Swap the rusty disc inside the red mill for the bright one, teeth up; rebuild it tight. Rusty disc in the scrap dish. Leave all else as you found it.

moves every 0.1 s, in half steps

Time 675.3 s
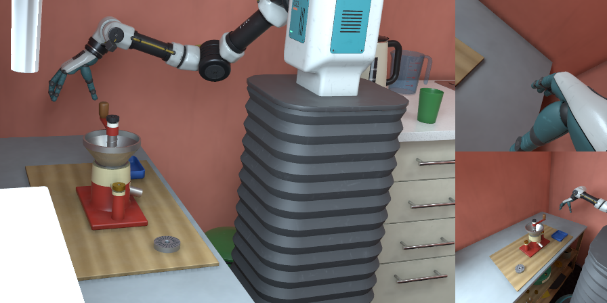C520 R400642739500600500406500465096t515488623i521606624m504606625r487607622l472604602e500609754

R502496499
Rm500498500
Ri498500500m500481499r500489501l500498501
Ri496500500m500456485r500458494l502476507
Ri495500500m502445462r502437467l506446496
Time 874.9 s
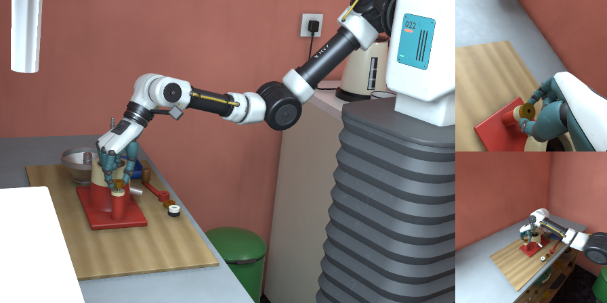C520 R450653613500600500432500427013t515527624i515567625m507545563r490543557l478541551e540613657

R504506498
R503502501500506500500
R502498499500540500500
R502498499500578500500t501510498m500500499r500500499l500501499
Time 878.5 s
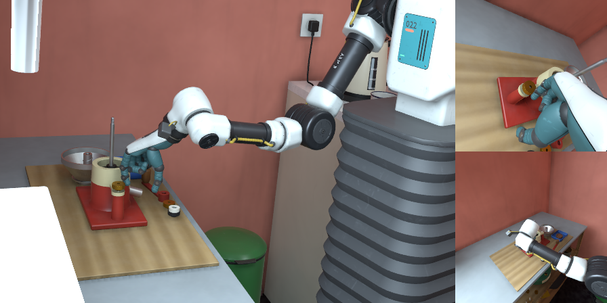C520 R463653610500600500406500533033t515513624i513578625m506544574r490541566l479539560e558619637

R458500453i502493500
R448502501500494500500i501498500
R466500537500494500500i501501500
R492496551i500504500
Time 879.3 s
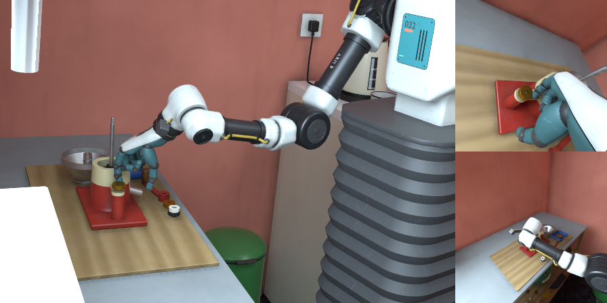C520 R461654614499600500403499526036t515514624i513585625m506544574r490541566l479539560e556620641

R527498451500496500500i501493500
R493500442499496498500i502492500
R461498454497494499500i502496500
R452500499500494500500i502501501
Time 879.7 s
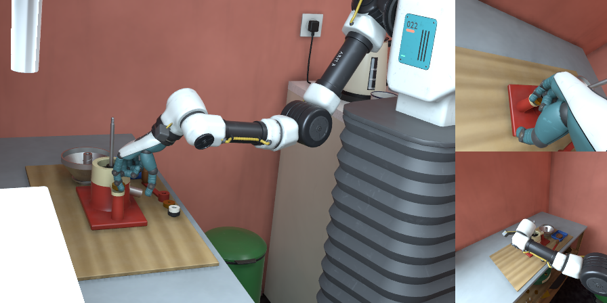C520 R458654605500600500403500524032t515513624i515577625m506544574r490541566l479539560e555617635

R465498535500494500500i501502501
R490496548i500503500
R518496547500496500500i498505500
R540498533
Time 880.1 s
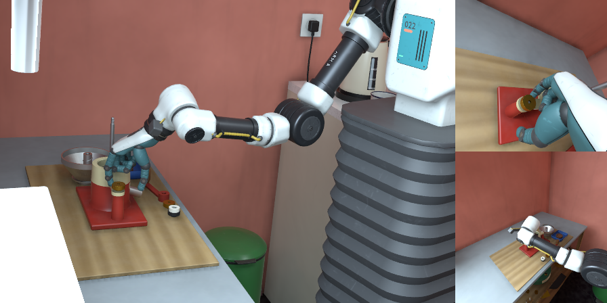C520 R456654614500600500402500520036t515514624i515585625m506544574r490541566l479539560e552618641

R553498506500496500500
R552498473i499494500
R531498452500496500500i500492500
R494498441i502492500
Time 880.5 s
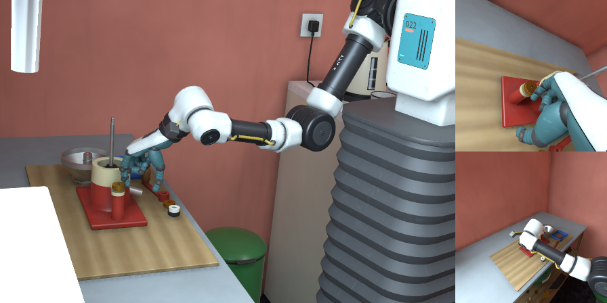C520 R463654611500600500402500519032t515513624i513578625m506544574r490541566l479539560e559621641

R464496452498494501500i502496500
R452498495500494500500i502501500
R454500529500494500500i501502500
R456500540500496500500i500504500
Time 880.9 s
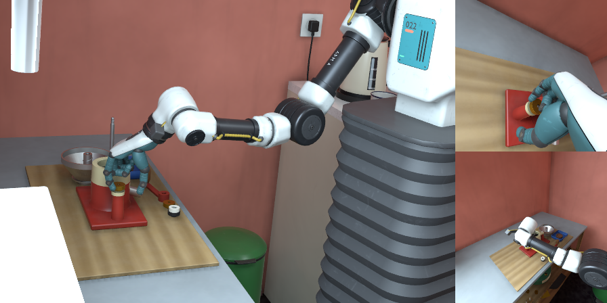C520 R453654609500600500401500515031t515514624i516576625m506544574r490541566l479539560e552617639

R467500534500496500500i498505500
R486498517i499503500
hold
hold
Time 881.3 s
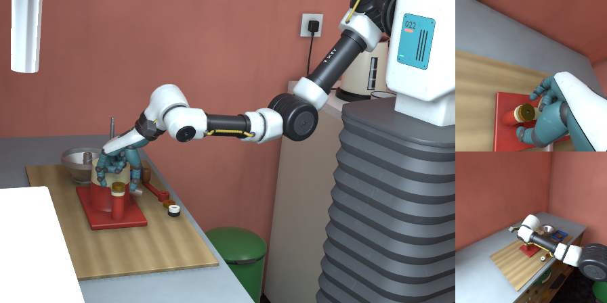C520 R450655613500600500401500514033t515514624i515580625m506544574r490541566l479539560e548615641

R503496497
hold
hold
R524494505
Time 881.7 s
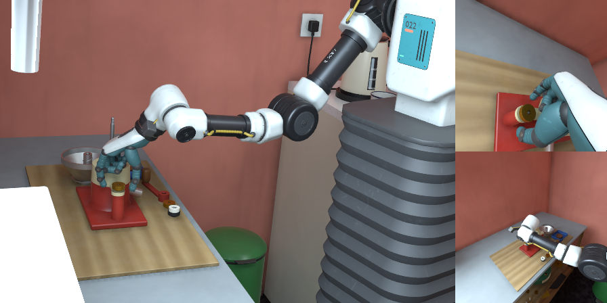C520 R450655613500600500401500514033t515514624i515580625m506544574r490541566l479539560e548615641

R543492510500498500500
R556492513
R554494509500498500500
R552498489500498500500i500496500
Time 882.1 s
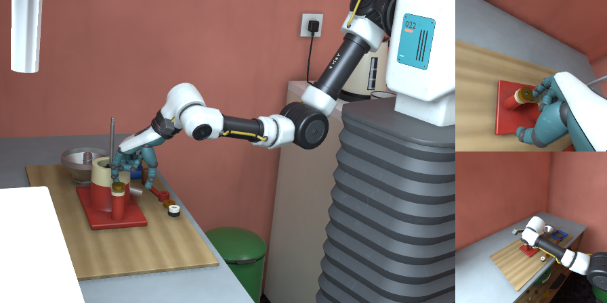C520 R460654615499600500401500513037t515514624i513587625m506544574r490541566l479539560e555621645

R543498464500496500500i501491500
R511498445i503490501
R476498439497494499500i503490501
R451500473i502497501
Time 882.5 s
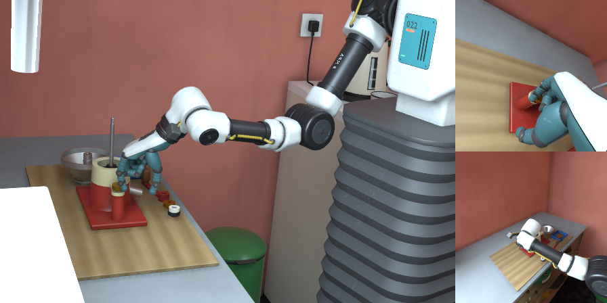C520 R460654606500600500401500511032t515513624i515576626m506544574r490541566l479539560e557620639

R451500517500496500500i500501500
R472498542i500503500
R497494549500496500500i499507500
R528496549
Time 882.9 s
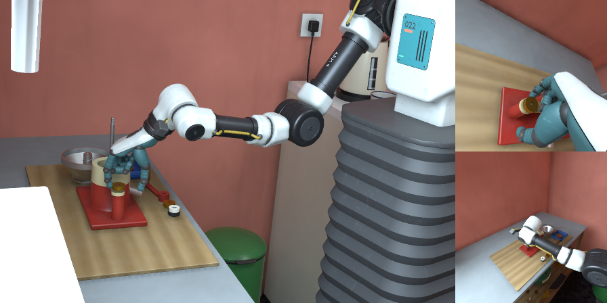C520 R455654613500600500400500509035t515514624i516584626m506544574r490541566l479539560e552619643

R550496535i498499499
R561498495500498500500i498495499
R550496459
R510498441500498500500i500498500
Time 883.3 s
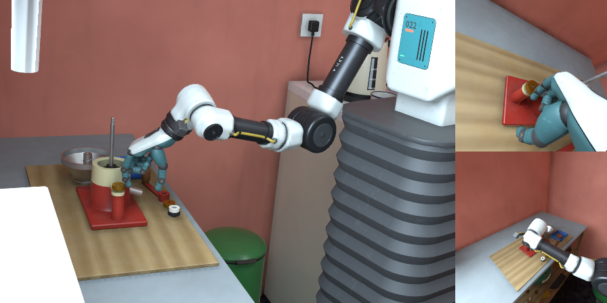C520 R465654612500600499400500507034t515513624i514580625m506544574r490541566l479539560e560623644

R469498448500498500500i501499501
R449498483500496500500
R450498519
R472496542500498500500
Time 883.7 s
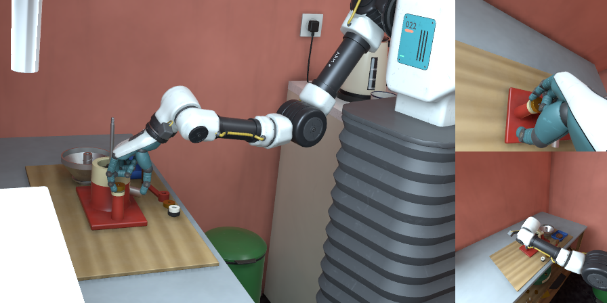C520 R455655609500600499400500505033t515513624i516579626m506544574r490541566l479539560e553618641

R496494547501498502500
R527496547
R549496533500498500500
R558498499i499494499
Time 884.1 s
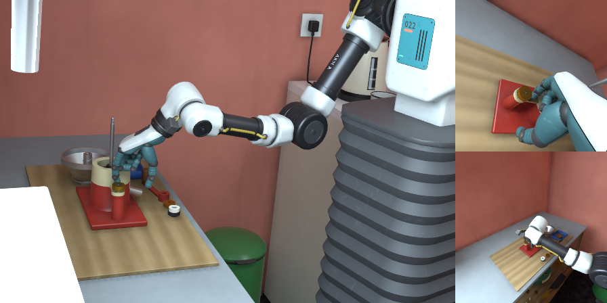C520 R460654617500600499400500504034t515513624i514582626m506544574r490541566l479539560e555622648

R551498463500498500500i500494499
R514498442500496500500i501497499
R475498447i501499500
R451496482502498499500i500501500
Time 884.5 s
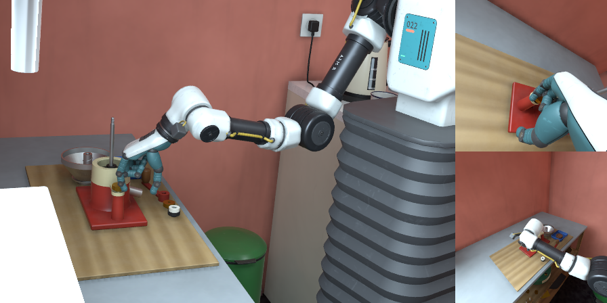C520 R461654607500600500400500502032t515513624i515578625m506544574r490541566l479539560e558621642

R451498517500498500500i500502501
R469496539
R495496548501498502500
R525496548500498500500i498501500
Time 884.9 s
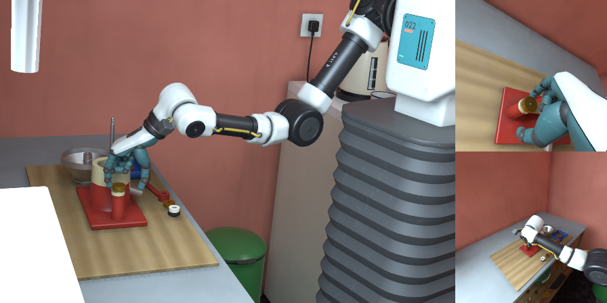C520 R455654614500600500400500500035t515514624i515584626m506544574r490541566l479539560e552619645

R546496537500498500500i498497500
R557496502500498500500i500495500
R552496465i500496499
R517498443502496499500i501498500
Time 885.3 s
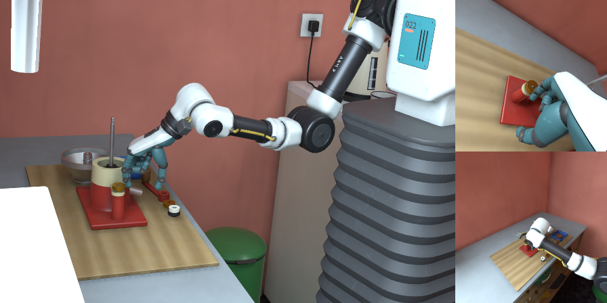C520 R465654613500600499400500499033t515513624i514579625m506544574r490541566l479539560e560624647

R474498446
R449496478
R446498512500498500500i500501500
R450498530
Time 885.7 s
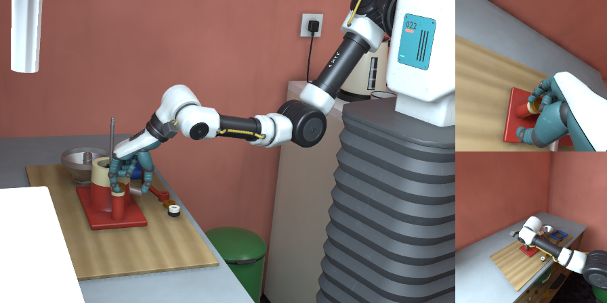C520 R456655609501600500400501496029t515513624i517572625m506544574r490541566l479539560e553619642

R452498531501492502500
R468498522500458500500i498506500
R490498507498418501500i499501500
R502494499499398503500
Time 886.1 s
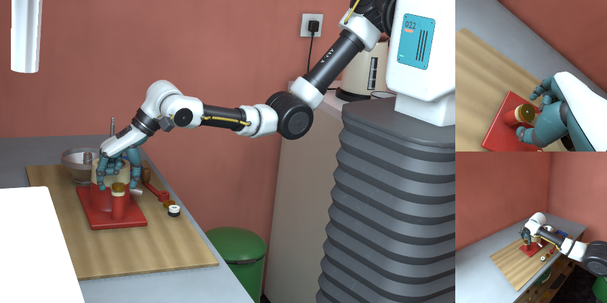C520 R450655613500600500408500461034t515514624i514581626m506544574r490541566l479539560e546617650

R504494498499396503500i500499500
R504492498498416501500
R504492498498454501500
hold
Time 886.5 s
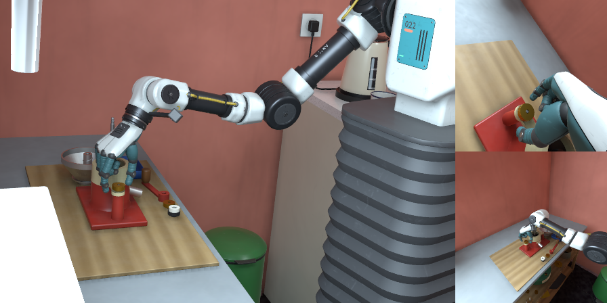C520 R450655613500600500435500424033t515514624i515580626m506544574r490541566l479539560e540613657

hold
R504496498t500512500i500488500
hold
Rt500511500i500487500
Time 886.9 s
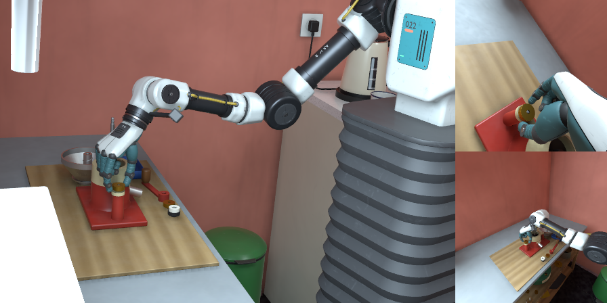C520 R450655613500600500435500424019t515523624i515570626m506544574r490541566l479539560e540613657

Rt500510500
Rt500508500i500493500
Rt500500499i500497499
Rt501507497i502489497m500500499r500500499l500501499
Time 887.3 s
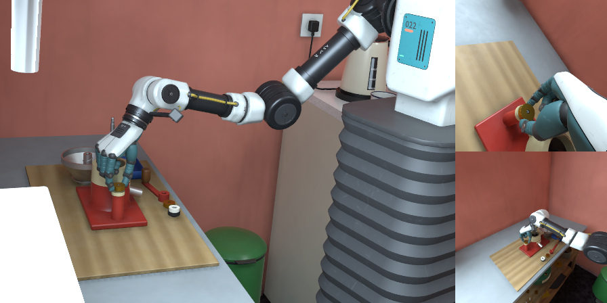C520 R450655613500600500435499424013t515526625i515565626m506544574r490541566l479539560e540613657

Rt502515495i503482494m500500497r500500497l501500497
Rt502520494i503479493
Rm500500497r500500497l501501497
Rt502521494i503480493m500500497r500500497l501501497
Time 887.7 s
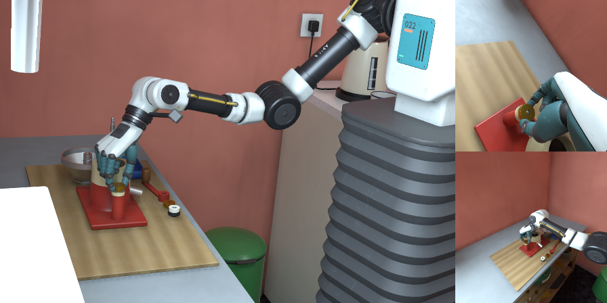C520 R450655613500600500435499424011t515527624i515563625m506544571r490541563l479540556e540613657

Rm500500497
Rm500500497r500500497l500500498
hold
Rm500500497r500501497l500500498
hold
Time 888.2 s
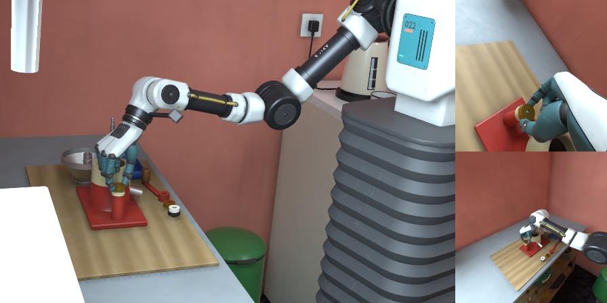C520 R450655613500600500435499424011t515527624i515563625m506544566r490541559l479540553e540613657

Rt503521494m500500497r500501498l500501498
R503496501500502500500
R503496501500520500500m500501498r500501498
R502496499500540500500
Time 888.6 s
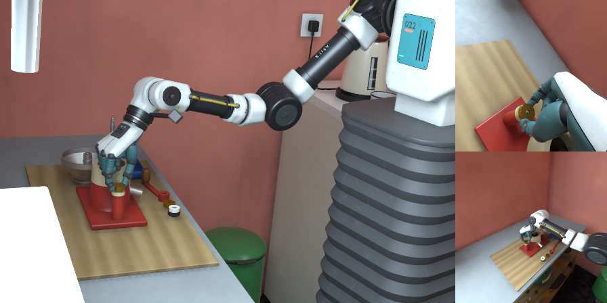C520 R450655613500600499429499429012t514527624i515563625m506545564r490542557l478541552e540614657

R504496498500552500500m500501499l500501499
R503496501500554500500
R503496501501554502500
R503496501503552501500t508521494r499501500
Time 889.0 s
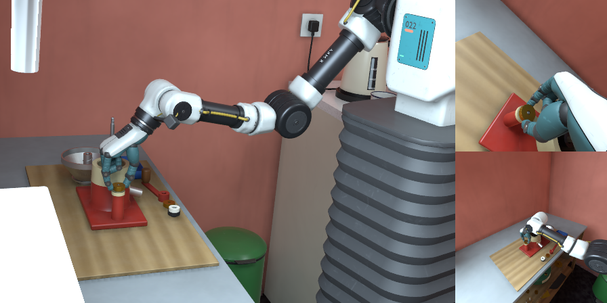C520 R450655612500600499409499460012t511527624i515563625m506545563r490542556l478542551e545617652

R503496501502540499500
R503496501500528500500
R503496501500520500500
R503496501500492500500t510521494
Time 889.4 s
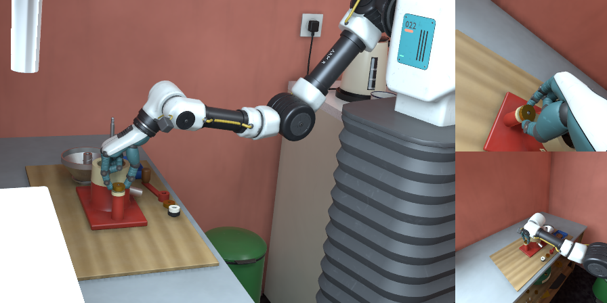C520 R450655612500600499403500476012t511527624i515563625m506545563r490543556l478542551e547617649

hold
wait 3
Rt504511497i501490497
Rt501500500i500499500
Rt500498500i500502500
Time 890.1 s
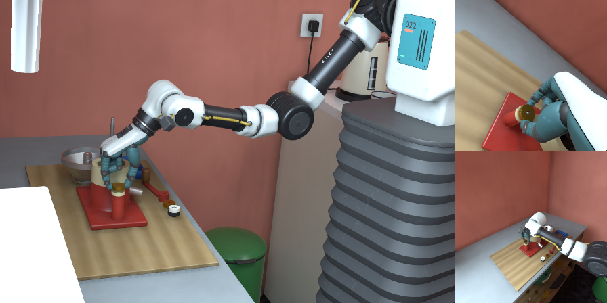C520 R450655613500600499405500470014t512526624i515564626m506545563r490543556l478542551e547617650

Rt500496500i500504500
Rt501491500i500511500m500500502r500499502l500499501
Rt502492500i500511500m500499506r500500504l501497503
Rt502496500i500507500m500498508r500499505l501498505
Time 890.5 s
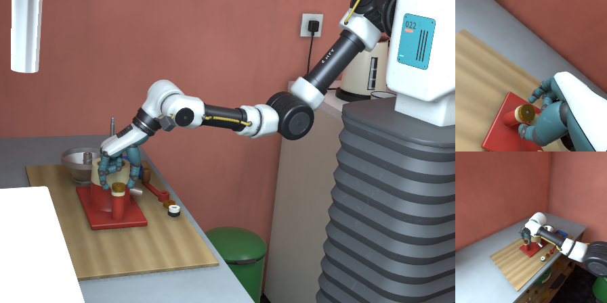C520 R450655613500600499405500470027t513518624i515575626m506544567r490542559l478540553e547617650

Ri500501500m500499508r500499503
Rt501501500r500497504l500500502
Rm500500503r500498503l500501503
R504488498r500498503
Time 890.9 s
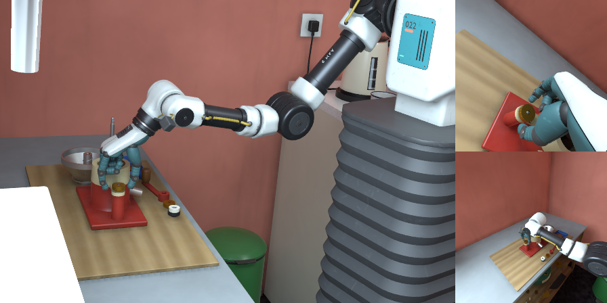C520 R450655613500600499405500470026t515518624i515575626m506543574r490540563l478540557e547617650

R504474498r500500502
R512464502500498500500r500500502l500500501
R527462506500494500500
R552476515500486500500
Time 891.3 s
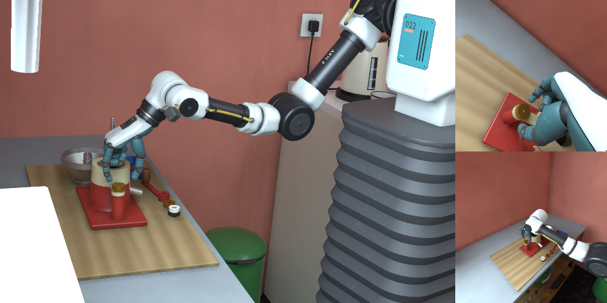C520 R453649613500600499406500467026t515519624i515575626m506543574r490540566l478540558e547618651

R581490526500478500500l501499501
R595508544502472499500
R590524562502468499500
R574540577500466500500r500501500
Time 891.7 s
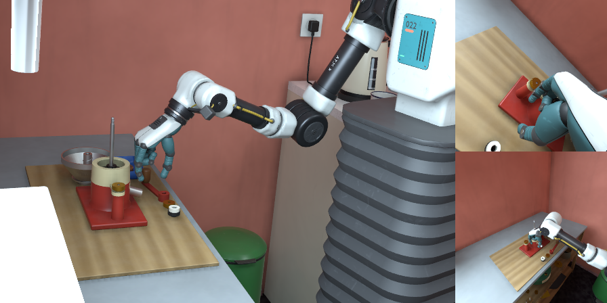C520 R470652623500600500414500450026t515519624i515575626m506543574r490540566l479539559e558626666

R556550585500466500500
R542558582500472500500
R530564565500478500500
R521560543499486498500
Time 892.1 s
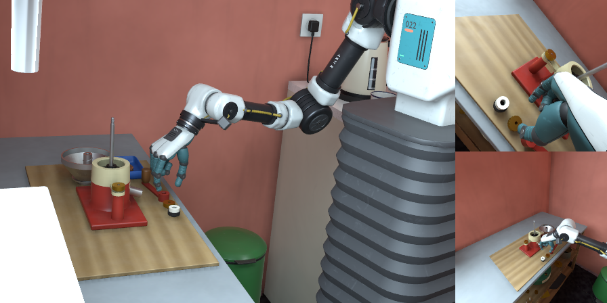C520 R478664638499600500424500435026t515519624i515575626m506543574r490540566l479539559e565625690

R511546521499492498500
R503526507
R502510499
hold
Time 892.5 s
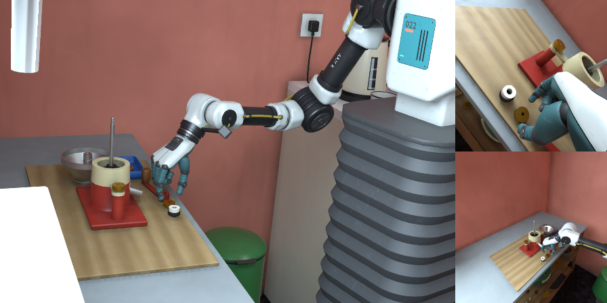C520 R478670640500600500426500433026t515519624i515575626m506543574r490540566l479539559e567624693

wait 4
R499498498
hold
hold
R501496497
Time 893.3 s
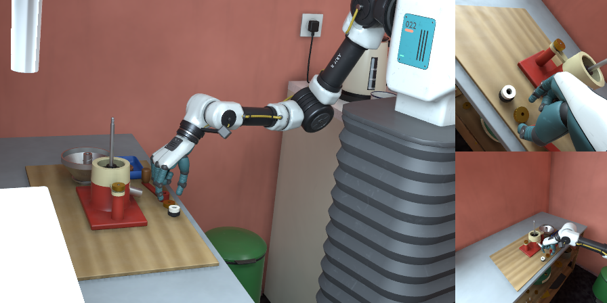C520 R478670640500600500426500433026t515519624i515575626m506543574r490540566l479539559e566624693

hold
hold
R499510498
R497522499501498502500
R499528498
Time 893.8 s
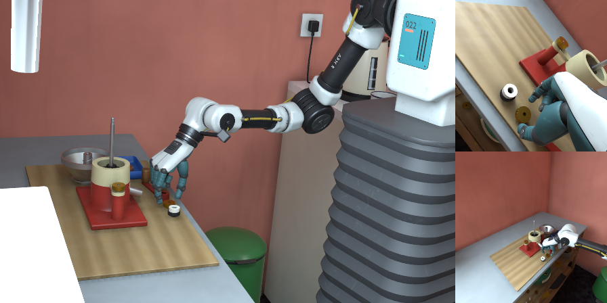C520 R478673640500600500426500432026t515519624i515575626m506543574r490540566l479539559e567625692

R502524499
R502514499
hold
hold
Rt500506500i500493500
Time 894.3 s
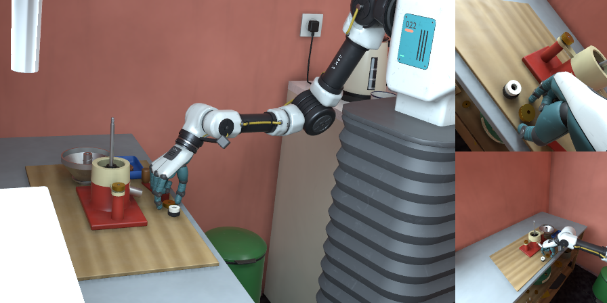C520 R478676640499600500426500432026t515519624i515575626m506543574r490540566l479539559e567625691

Rt500512500i500487500
hold
Rt500504500
Ri501495498
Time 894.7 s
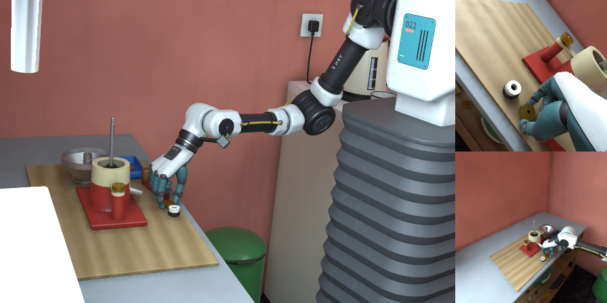C520 R478676640499600500426500432014t514526625i515566626m506543574r490540566l479539559e567625691

Rt501507498i501490497m500500498r500500498l500500499
Rt502514496i502486495m500500497r500500497l500500497
Rt502516496i502486496m500500497l501500497
Rt502516496i502486496m500500497r500500497
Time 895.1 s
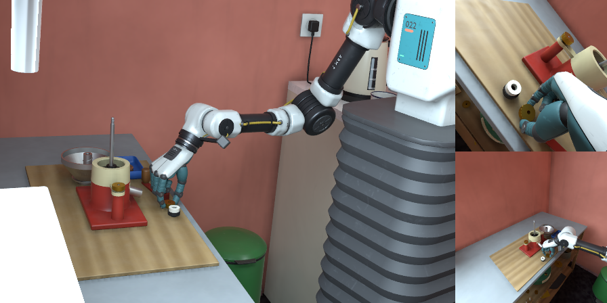C520 R478676640499600500426500432012t514526624i515564625m507543571r490540563l479539557e567625691

Rm500500497r500500497l501501498
Rm500500497l501500498
Rt502515496m500500497r500500497l500500498
Rm500500497l500500498
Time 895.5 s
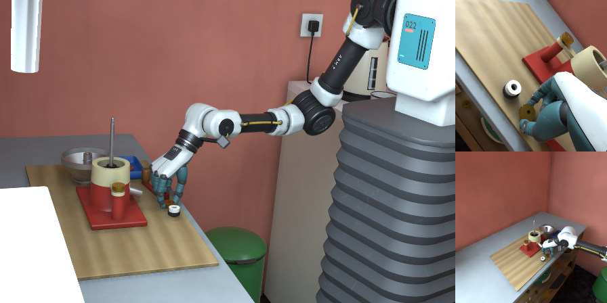C520 R478676640499600500426500432012t514526624i515564625m507544568r490540560l479539555e567625691

hold
R502488499i502485496m500500497r500501498l500501498
R500474500
R489454509
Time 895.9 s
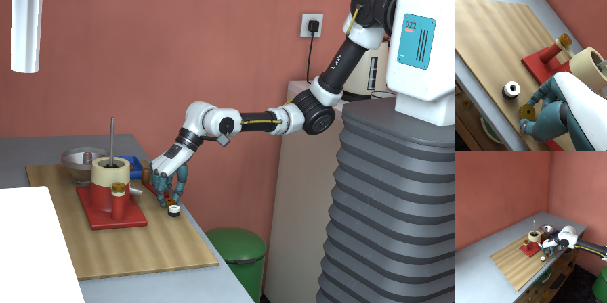C520 R478674640499600500426499432012t515527624i515564626m507544564r490541558l479540552e567625692

R474432526m500501498r500501498l500501499
R456418540500498500500
R445414550
R432418549500496500500r499502499
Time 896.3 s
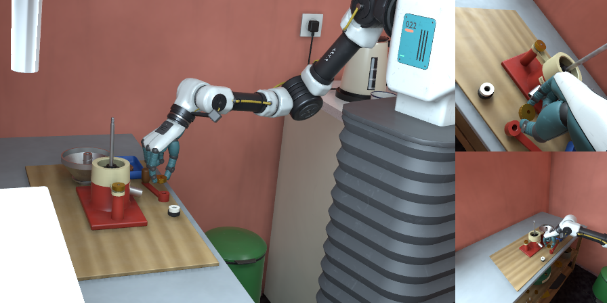C520 R470660647499600500427499432013t515527624i515564626m507545562r490542556l478541551e558617701

R422424542
R412432527500496500500
R402442516
R402456505500498500500
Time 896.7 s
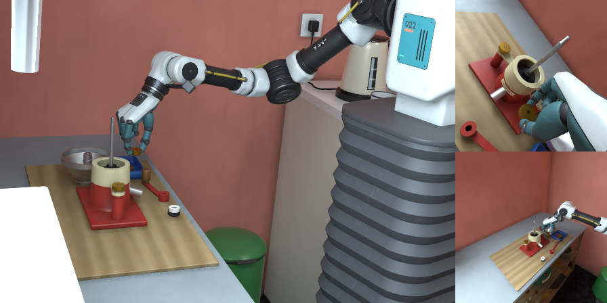C520 R452646654500600500429500430013t515527624i515564626m507545562r490543556l478541551e543608698

R407470496500498500500
R427484492
R454500494501498502500
R479506496
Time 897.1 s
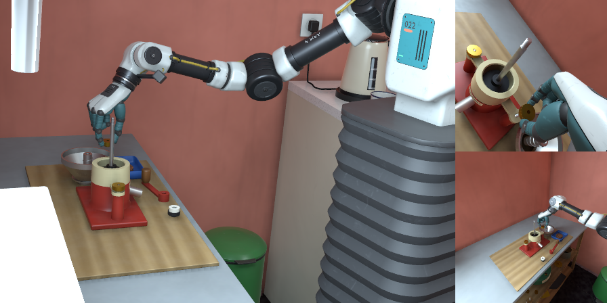C520 R436643653500600500430500429013t515527624i515564626m507545562r490543556l478541551e531602683

hold
hold
hold
hold
